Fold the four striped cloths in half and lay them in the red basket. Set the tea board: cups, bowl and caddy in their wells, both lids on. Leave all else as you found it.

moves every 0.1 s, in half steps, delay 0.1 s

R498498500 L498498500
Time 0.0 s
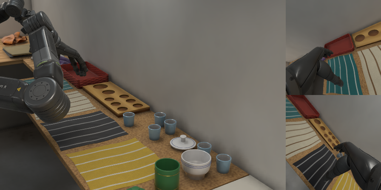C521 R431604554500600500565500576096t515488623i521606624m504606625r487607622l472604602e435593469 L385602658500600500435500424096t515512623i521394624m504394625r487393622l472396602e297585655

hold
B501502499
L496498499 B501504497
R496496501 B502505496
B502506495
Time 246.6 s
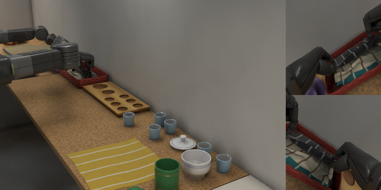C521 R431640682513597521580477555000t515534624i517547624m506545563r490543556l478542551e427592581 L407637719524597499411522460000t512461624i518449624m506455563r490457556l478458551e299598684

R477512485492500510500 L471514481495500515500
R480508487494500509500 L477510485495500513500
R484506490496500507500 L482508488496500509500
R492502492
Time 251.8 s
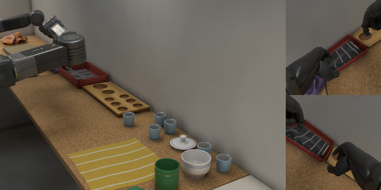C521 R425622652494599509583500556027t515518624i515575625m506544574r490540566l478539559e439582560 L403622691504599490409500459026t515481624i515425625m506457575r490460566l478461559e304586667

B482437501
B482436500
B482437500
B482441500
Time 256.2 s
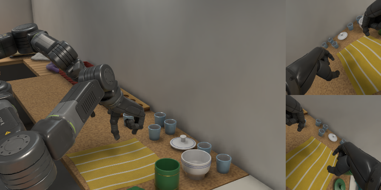C521 R488625477494599509582500557027t515518624i515576625m506544574r490540566l478539559e439593390 L466625515504600491409500459026t515482624i515425625m506457575r490460566l478461559e394575576

R507504471 L509504471
L502502490
hold
hold
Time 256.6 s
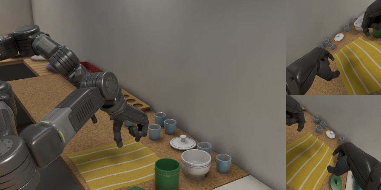C521 R489625474494599509583500556027t515518624i515576625m506544574r490540566l478539559e436594388 L467625513504600491409500459026t515482624i515425625m506457575r490460566l478461559e396575572

hold
R498498500
hold
L495498503
L495498505
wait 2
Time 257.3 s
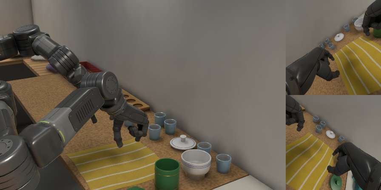C521 R489625474494599509583500556027t515518624i515576625m506544574r490540566l478539559e436594388 L467625513504599491409500459026t515482624i515425625m506457575r490460566l478461559e396575573

hold
R498526500 L500526498
R498552498e483504492 L503552497
R499570496e481504492 L505570495498502502500
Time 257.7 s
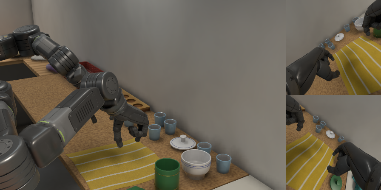C521 R489630474494599509583500556027t515518624i515576625m506544574r490540566l478539559e434593387 L467630513504599491409500459026t515482624i515425625m506457575r490460566l478461559e397578573

R499564496e489502495 L505566495e512560494
R498542498 L502542498e507550495
R496516499 L498518500
hold
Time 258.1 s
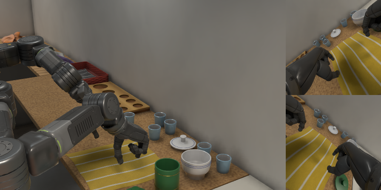C521 R489640473494599509582500557027t515518624i515576625m506544574r490540566l478539559e433594387 L468640512503599490409499460026t515482624i515425625m506457575r490460566l478461559e398586573

hold
hold
hold
R500498502
R499498506
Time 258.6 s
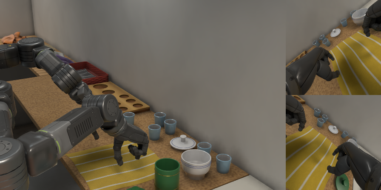C521 R489640473494599509583500556027t515518624i515576625m506544574r490540566l478539559e433594387 L468640512503599490409499460026t515482624i515425625m506457575r490460566l478461559e398586573

hold
hold
hold
R496518499498502500500 L498518500e506526493
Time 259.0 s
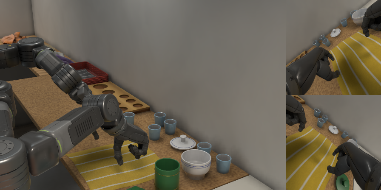C521 R489640474494599509583500556027t515518624i515576625m506544574r490540566l478539559e433593387 L468640512504599490409499460026t515482624i515425625m506457575r490460566l478461559e398586573

R497540497 L498540500500498500500e505554495
R497556497498500502500 L498556500e503570495
R498552498 L500552500e500566492
R498534500 L498534500e500542492
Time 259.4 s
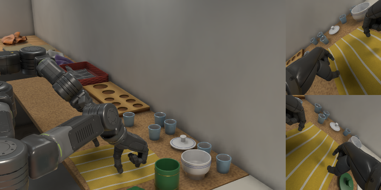C521 R488650473493599507583502556027t515518624i515576625m506544574r490540566l478539559e434593387 L468650512503599490409499459026t515482624i515425625m506457575r490460566l478461559e398597572

Le501520494
L498500502
hold
hold
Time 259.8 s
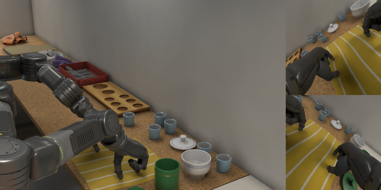C521 R488651473493599507583501556027t515518624i515576625m506544574r490540566l478539559e434593387 L468651512503599490409499459026t515482624i515425625m506457575r490460566l478461559e398600572

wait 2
R498502502 L498502500
R498504502 L498504500
R498506502 L498506500
R498504502 L498506500
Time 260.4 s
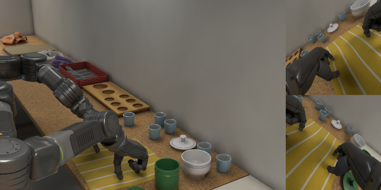C521 R488652473494599508583501556027t515518624i515575625m506544574r490540566l478539559e434593387 L468651512504599490409499459026t515482624i515425625m506457575r490460566l478461559e398600572

R498506502 L498508500
Ri500501501
Lt500501500
L498506500
Li500499500
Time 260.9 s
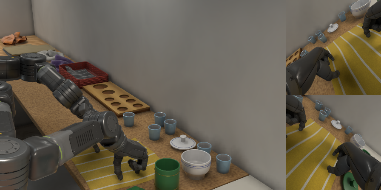C521 R488652473494600508583500556027t515518624i515575625m506544574r490540566l478539559e434593387 L468652512504599490409500459026t515481624i515424625m506457575r490460566l478461559e398600572

Rt500500501
Li499499501
Lt500501501
hold
Rt501499500 Lt500501501
Lt500502500
Ri500502500 L498506502502500500500
Li500499500
hold
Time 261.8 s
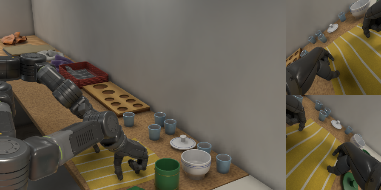C521 R488651473494600508583501556027t515518625i515575625m506544574r490540566l478539559e434593387 L468651511505599491409500459026t515481624i515424626m506457575r490460566l478461559e398600572

hold
R498504500t500505500i500496501 Lt500496500i500506500
Ri500496500
Rt500506500i500495500 Lt500495500i500507500
Rt500505500i500493500 Lt500494500i500503500
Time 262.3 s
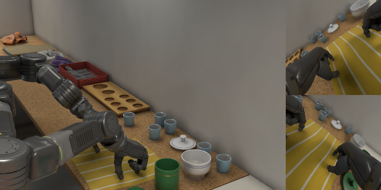C521 R488651473494599508583500556023t515521625i515574626m506544574r490540566l478539559e434593387 L468651511505599491409500459025t515481625i514425626m506457575r490460566l478461559e398600572

Rt500506500
Rt500506499i500498499 L498506502500500502500t500494500
Rt500506500i500498499 Lt500493499
Rt500505500 Lt500497499i500505499
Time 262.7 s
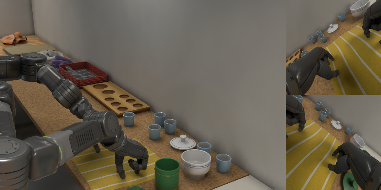C521 R488651473494599508583500556017t515527625i515574626m506544574r490540566l478539559e434593387 L468651511504599491409500459022t515478625i514425626m506457575r490460566l478461559e398600572

Rt500505500i500499500 Lt501491498i502512498m500500499r500500499
Rt500506500 Lt501487497i502519496m500500497r500500497l501500497
Rt500504500 Lt502482495i503523494
Rt500509497i501491498r500500499 Lm500500497r500500497
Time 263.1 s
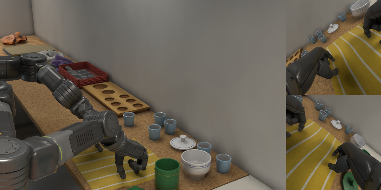C521 R488651473493599508583501556015t515529626i515574626m506544574r490540566l478539559e434593387 L468652512504599491409500459000t516464622i516441623m506457572r490460564l479461557e398600572

Rt501516495i502484497m500500497r500500497l501500498 L498500502t500491497i501509497m500500497r500500497l501499498
Rt501521493i502480495 Lt500494499i501506499m500500497r500500497l501499498
Ri501487496m500500497r500500497l501501497 Lm500500497r500500497l500500498
Rt501511496i501491497m500500497r500500497 Lt500492498i501507498m500500497r500500497l500500498
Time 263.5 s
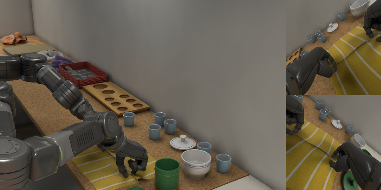C521 R488652473493599508583501556000t516543621i516559623m506544571r490540563l479540557e434593387 L468652511504599491409500459000t516460621i517446622m507457568r490460560l479460555e398600572

Ri501492498m500500497r500500497l500500498 Lt500491497i501509497m500500497l500500498
R498500502m500500497r500500497l500500498 Lt500490497m500500497r500499498l500499498
Rt501509497i501491497m500500497r500500497l500500498 Lt501490497i502510497m500500497r500499498
Ri502490497m500500497l500501498 Lt501489496i502510496m500499498l500499499
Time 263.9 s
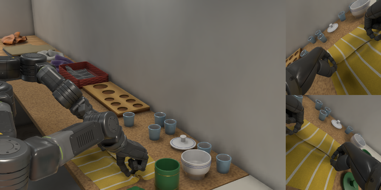C521 R488652473493599508583501556000t515544621i516559623m506544567r491540560l479540554e434593387 L468652512504599491409500459000t516460622i517446623m507457565r490459558l479460552e398600572

Rm500500497r500501498l500501498 Li502511496r499499499l500499499
R498500502t502510497m500500497l500501498 Lm500499499
R498494502t501510497m500501498l500501498 L500492502m500499499r500499499
R498484502502500500500r499501499 L500480502t500489496r500498499
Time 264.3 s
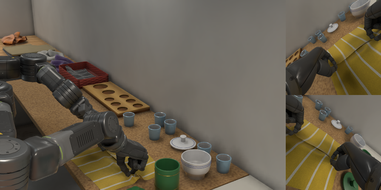C521 R488652473493599508583501556000t516545622i517559624m507544563r491541557l478542552e434593387 L468651512504600491409500459000t516460622i517446623m507455563r490458557l478459551e398600572

R500470502502500498500i501489496 L500464502
R500458502t501510496r499501499 L498450500
R500452502r500501499 L496446499
R500450502 L496444499
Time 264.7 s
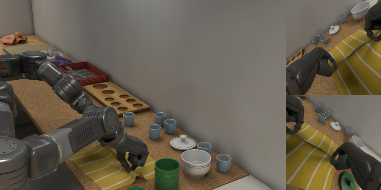C521 R489645473494599509583500556000t515545622i516560624m507545563r490542556l478542551e433593387 L468643512504600491409500459000t516460622i517446623m507455563r490457556l478458551e398597572

R500450502r500501499 L498446502e500466498
R502450502e504506501 L498444502e500452498
R501450504e505508503 L498444502e498440498
R499450504e509506504 L498446502e497438497
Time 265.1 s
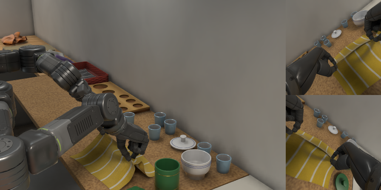C521 R489635474494599509583500556000t515545622i516560624m507545563r490543556l478542551e434593387 L468633512504599491409500459000t516460622i517446623m507455563r490457556l478458551e398588572

R498446508e513502505 L496446507e492432500
R495444513 L495444513e489434502
R493448521 L492448519e486440507
R492450525 L490450524498500500500e485452511
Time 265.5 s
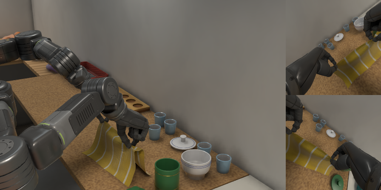C521 R489627475494599509583500556000t515545622i516560624m507545563r490543556l478542551e437594389 L468624513504600491409500459000t516460622i517446623m507455563r490457556l478458551e396575573

R491458529 L491458529e482460516
R491466531 L491466531e477458519
R490472537 L490472535e479468520
R489474539500500498500 L489474541500500498500e480482526
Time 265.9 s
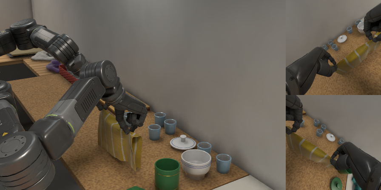C521 R487619481494599509583500556000t515545622i516560624m507545563r490543556l478542551e444593392 L466616519504599490409500459000t516460622i517446623m507455563r490457556l478458551e392567577

R489474547 L489474547e479488530
R489478551503500497500 L489478551503500497500
R489482557 L490482555
R487486557503500497500 L489486557
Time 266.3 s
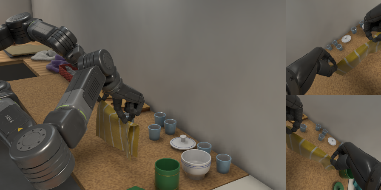C521 R486615490496599510583498556000t515545622i516560624m507545563r490543556l478542551e454591399 L464612528506599491409502459000t516460622i517446623m507455563r490457556l478458551e387565584

R489492551 L490492551500500498500
R491494539 L491496539
R495496521 L493498521500500498500
hold
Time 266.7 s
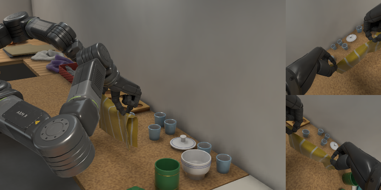C521 R484614499497599510583497556000t515545622i516560624m507545563r490543556l478542551e461590405 L463611537507599491409503459000t516460622i517446623m507455563r490457556l478458551e383566590

hold
hold
hold
hold
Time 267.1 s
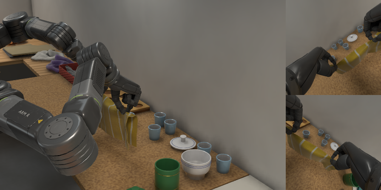C521 R484614499497599511583497556000t515545622i516560624m507545563r490543556l478542551e461590405 L463611537507599492409503459000t516460622i517446623m507455563r490457556l478458551e383566590

hold
R496498499
hold
hold
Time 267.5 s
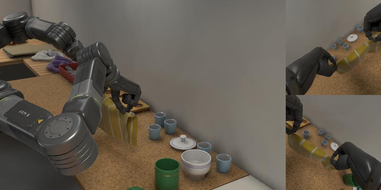C521 R484614499497599511583497556000t515545622i516560624m507545563r490543556l478542551e460590405 L463611537507599492409503459000t516460622i517446623m507455563r490457556l478458551e383566590

R496496501
hold
hold
hold
hold
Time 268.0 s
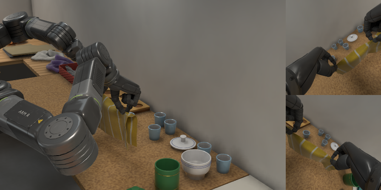C521 R484614499497599511583497556000t515545622i516560624m507545563r490543556l478542551e461590405 L463611537507599492409503459000t516460622i517446623m507455563r490457556l478458551e383566590

hold
hold
hold
hold
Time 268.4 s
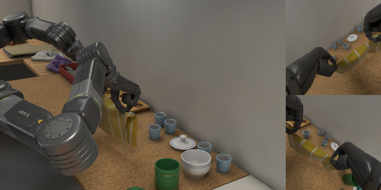C521 R484614499497599511583497556000t515545622i516560624m507545563r490543556l478542551e461590405 L463611537507599492409503459000t516460622i517446623m507455563r490457556l478458551e383566590

hold
hold
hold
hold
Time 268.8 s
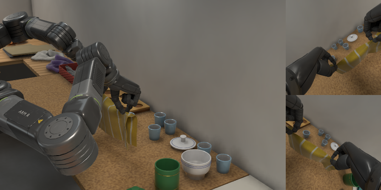C521 R484614499497599511583497556000t515545622i516560624m507545563r490543556l478542551e461590405 L463611537507599492409503459000t516460622i517446623m507455563r490457556l478458551e383566590

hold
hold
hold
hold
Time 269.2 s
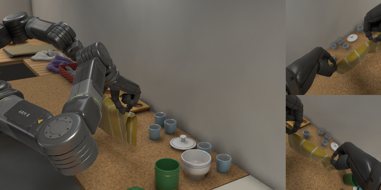C521 R484614499497599511583497556000t515545622i516560624m507545563r490543556l478542551e461590405 L463611537507599492409503459000t516460622i517446623m507455563r490457556l478458551e383566590

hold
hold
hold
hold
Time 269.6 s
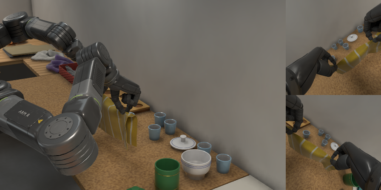C521 R484614499497599511583497556000t515545622i516560624m507545563r490543556l478542551e461590405 L463611537507599492409503459000t517460622i517446623m507455563r490457556l478458551e383566590

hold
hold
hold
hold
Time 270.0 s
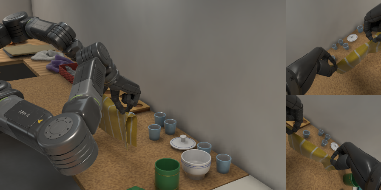C521 R484614499497599511583497556000t515545622i516560624m507545563r490543556l478542551e461590405 L463611537507599492409503459000t517460622i517446623m507455563r490457556l478458551e383566590

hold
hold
R493496515500500498500 L493496515500500498500
R489492532 L489492532
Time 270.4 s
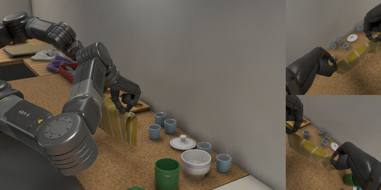C521 R484614499497599511583497556000t515545622i516560624m507545563r490543556l478542551e461590405 L463611537507599492409503459000t517460622i517446623m507455563r490457556l478458551e382566591

R481488555501500496500 L481490555501500496500
R478486571 L476488570
R474486580503500497500 L472488578501500496500e448500550
R474486580503500497500 L474488578503502497500
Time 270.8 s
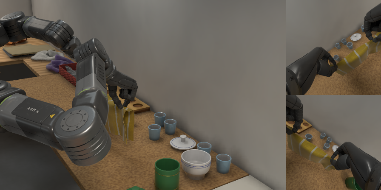C521 R480612512499599511583495556000t515545622i516560624m507545563r490543556l478542551e471588418 L459609550509599492409505459000t517460622i517446623m507455563r490457556l478458551e374567599

R472484578503500497500 L472488578
R473486576503500497500e540482587 L473488576503500497500
R472486578503500497500 L472488578
R472488578503500497500 L472488578501500496500
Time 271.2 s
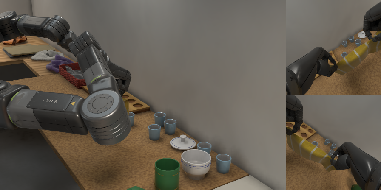C521 R476610526500599513583492556000t515545622i516560624m507545563r490543556l478542551e480585435 L455608564512599494409508459000t517460622i517446623m507455563r490457556l478458551e363568608

R472488578503500497500 L472490578501500496500
R472488578503500497500 L472490578e444508530
R472488580503500495500 L472490578503500497500
R470490577 L470488579503500497500
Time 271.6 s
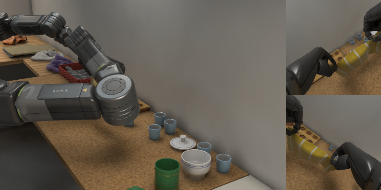C521 R471608541502599514582490556000t515545622i516560624m507545563r490543556l478542551e484583454 L450606579513599494409510459000t517460622i517446623m507455563r490457556l478458551e352570614

R470490577503500497500 L470492577501500496500
R470490577503500497500 L470490577501500496500
R470490577503500497500 L470492577501500496500
R470490577503500495500 L470490577503500497500e447508515
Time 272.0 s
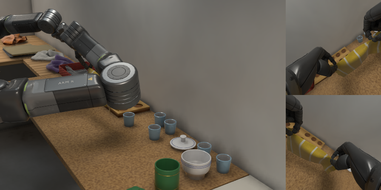C521 R466606557505599516582487556000t515545622i516560624m507545563r490543556l478542551e483581472 L445604594516599495409513460000t517460622i517446623m507455563r490457556l478458551e341574618

R470492577 L470492577503500497500
R470492577503500497500 L470490577503500497500
R471492575503500497500 L470492577501500496500
R471492573503500497500 L471492575501500496500
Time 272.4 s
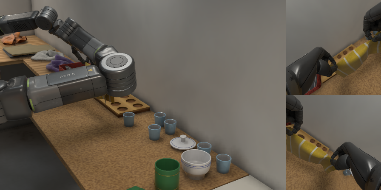C521 R460605574507598517582484555000t515545622i516560624m507545563r490543556l478542551e480579488 L439603612518598497410516460000t517460622i517446623m507455563r490457556l478458551e332576620

R474494560503500497500 L476494562501500496500
R480494545 L482494543
R489496522 L491496521502500498500
L497496505
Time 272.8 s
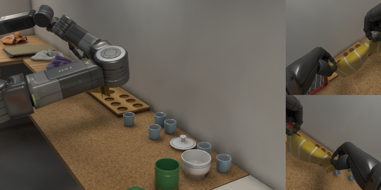C521 R456604584509598518582483555000t515545622i516560624m507545563r490543556l478542551e476577497 L435603622520598497410517460000t517460622i517446623m507455563r490457556l478458551e327578621

hold
hold
hold
hold
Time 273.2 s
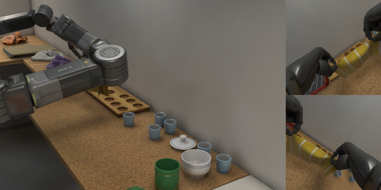C521 R456604584509598518582482555000t515545622i516560624m507545563r490543556l478542551e476577497 L435603622520598498410518460000t517460622i517446623m507455563r490457556l478458551e326578621

hold
R503498495 L501496496
L501496494
hold
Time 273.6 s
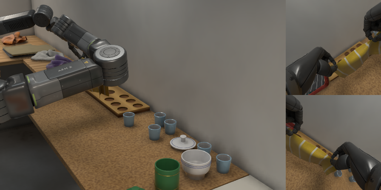C521 R457604584509598518582482555000t515545622i516560624m507545563r490543556l478542551e476577497 L435602622520598498410518460000t517460622i517446623m507455563r490457556l478458551e327578621

hold
hold
hold
hold
